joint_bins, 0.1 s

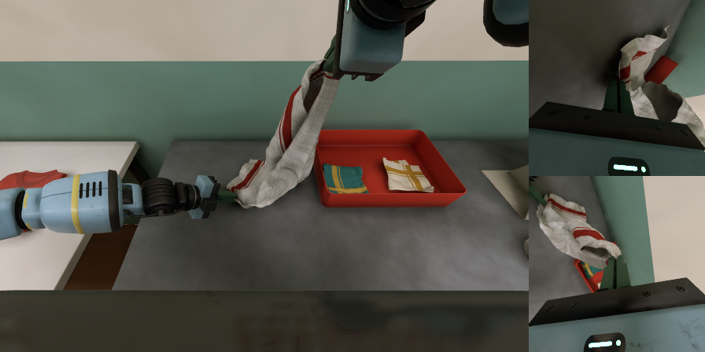R joints 133 32 -76 120 -104 99 -2, 473 -98 433, 68 3 -73, 73 -6 68, 2. L joints 90 48 -105 106 -125 12 -63, 492 98 33, 38 -71 -60, 49 -39 77, 2. Torso joints 453. Base. Head 0 52. Camera 161 0 561, 62 0 -79, 0 -100 0

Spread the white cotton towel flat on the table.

125 131 131 126 133 126 135 0 124 132 137 134 121 136 135 13 128 128 128 128 128 128
